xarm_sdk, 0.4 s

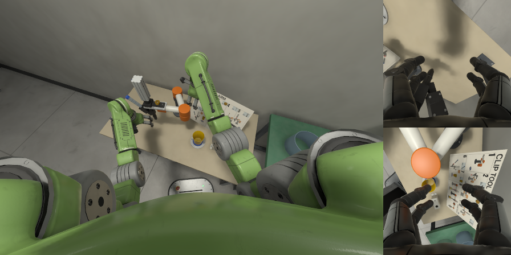R 548 -74 1100, 14 -5 -99, 81 -57 15, 60, tips 18 -38 147, 18 38 146, -18 38 146, -18 -38 146. L 507 268 942, 17 -9 -98, -14 98 -11, 88, tips 19 52 146, 18 -52 147, -18 -52 147, -18 52 147. Base. Camera 97 -5 1664, 45 -4 -89, -9 -100 0
right.set_servo_cartesian([547.9, -74.4, 1100.3, 171.6, -2.3, 55.3])
right.set_gripper_position(402)
right.move_thumb(18.4, -38.0, 146.6)
right.move_index(18.4, 37.6, 146.4)
right.move_middle(-18.4, 37.9, 146.5)
right.move_ring(-18.4, -38.1, 146.2)
left.set_servo_cartesian([506.9, 268.5, 941.6, -173.5, 8.7, -171.0])
left.set_gripper_position(593)
left.move_thumb(18.5, 52.0, 146.5)
left.move_index(18.4, -52.0, 146.6)
left.move_middle(-18.4, -51.7, 146.6)
left.move_ring(-18.4, 52.1, 146.9)
base.move(0.0, 0.0, 0.0)

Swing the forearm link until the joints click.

right.set_servo_cartesian([551.5, 36.8, 1080.3, 169.2, -0.8, 70.3])
right.set_gripper_position(406)
right.move_thumb(18.4, -38.5, 146.5)
right.move_index(18.4, 38.5, 146.4)
right.move_middle(-18.4, 38.2, 146.5)
right.move_ring(-18.4, -38.5, 146.2)
left.set_servo_cartesian([480.8, 372.2, 970.6, -175.2, 2.7, -143.7])
left.move_thumb(18.5, 52.2, 146.5)
left.move_index(18.4, -51.8, 146.5)
left.move_middle(-18.4, -52.0, 146.6)
left.move_ring(-18.4, 52.3, 146.8)
